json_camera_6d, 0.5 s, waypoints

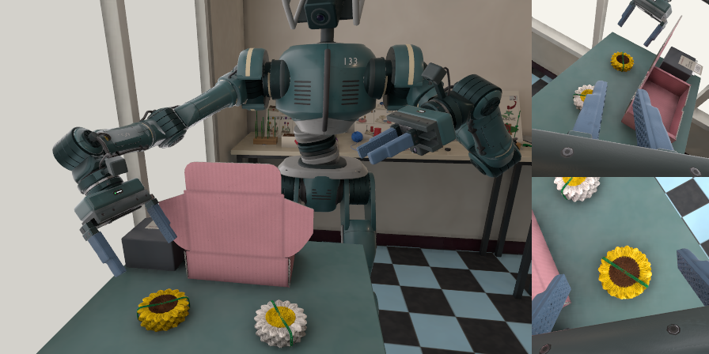R -206 126 585, 56 83 -1, -44 28 -85, 110. L 177 -41 576, -88 47 -6, -23 -32 92, 28. Base. Camera 431, -2 -95 -31
{"right": {"position": [-0.206, 0.126, 0.585], "rotation": [0.705, -0.480, -0.522, -0.440, 0.282, -0.853], "gripper": 0.110}, "left": {"position": [0.177, -0.041, 0.576], "rotation": [-0.412, -0.824, -0.389, -0.228, -0.320, 0.919], "gripper": 0.028}, "base": [0.000, 0.000, 0.000]}

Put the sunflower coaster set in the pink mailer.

{"right": {"position": [-0.216, 0.149, 0.609], "rotation": [0.703, -0.482, -0.524, -0.441, 0.283, -0.852], "gripper": 0.110}, "left": {"position": [0.161, -0.033, 0.568], "rotation": [-0.409, -0.839, -0.358, -0.198, -0.302, 0.933], "gripper": 0.028}, "base": [0.000, 0.000, 0.000]}
